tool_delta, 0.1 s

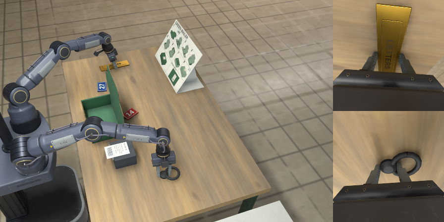R 23 1336 870, 5 97 -23, 98 0 19, 43. L -318 1336 1732, 19 98 8, -38 0 92, 56. Base. Camera 1350, 2 72 70, 100 -3 0

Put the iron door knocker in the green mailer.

R496498477499500497491 L499496478500500502490 B500500500
